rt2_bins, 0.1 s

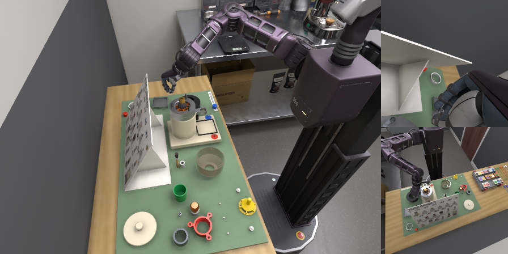R 561 -273 1046, 0 -1 -100, 75 -66 0, 5, tips 13 28 105, 20 47 106, 5 46 106, -8 34 52, -17 34 47. Base. Camera 595 539 1665, -10 -68 -73, -99 17 -2

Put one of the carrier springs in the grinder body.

0 129 139 136 128 128 136 255 128 128 128 128 128 128 128 128 128 128 128 128 128 128 128 128 128 128
